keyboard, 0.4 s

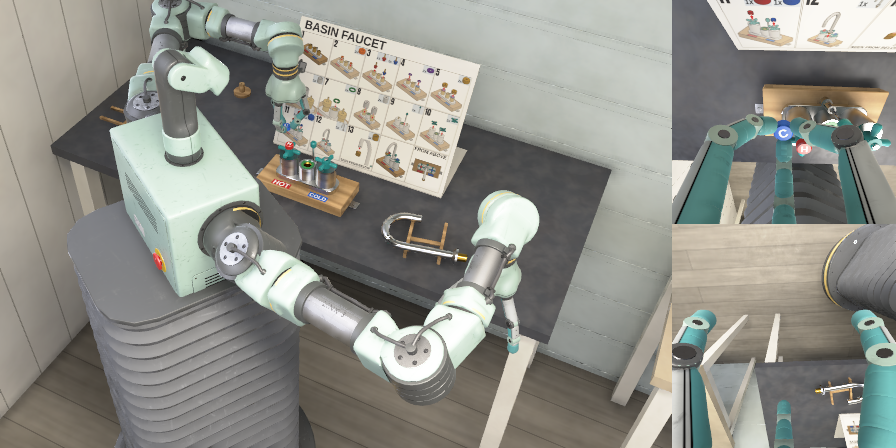R 299 1098 883, 0 100 0, -52 0 85, 142, tips 0 -82 147, 71 41 147, -71 41 147. L -81 1214 1559, 0 100 0, 99 0 10, 16, tips 0 16 146, 15 -8 146, -13 -8 146. Base. Camera 2205, 2 71 71, 100 -3 0

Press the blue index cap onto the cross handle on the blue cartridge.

R> s1 L> d73 r16 s68 e20 x15
